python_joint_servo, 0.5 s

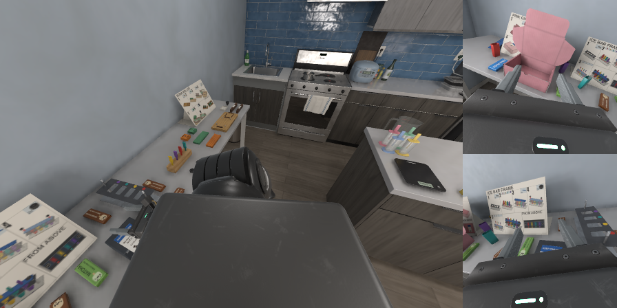R joints -22 34 -19 129 29 -24 17, 458 -335 1082, 99 -1 -15, -1 -100 0, 72. L joints -7 51 -52 128 57 -24 20, 458 334 1082, 99 0 -15, 0 -100 0, 72. Torso joints 928. Base. Head -86 41. Camera 56 -84 1632, 5 -75 -66, -100 -7 0
right.servo_j([-0.382, 0.602, -0.338, 2.246, 0.512, -0.415, 0.302])
right.gripper.move(0.072)
left.servo_j([-0.116, 0.888, -0.900, 2.238, 0.998, -0.422, 0.344])
left.gripper.move(0.072)
torso.move(0.928)
base.move(0.000, 0.000, 0.000)
head.move(-1.500, 0.722)

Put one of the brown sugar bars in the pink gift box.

right.servo_j([-0.385, 0.607, -0.335, 2.245, 0.511, -0.412, 0.308])
left.servo_j([-0.112, 0.882, -0.900, 2.237, 0.997, -0.426, 0.340])
base.move(0.020, -0.002, -0.245)
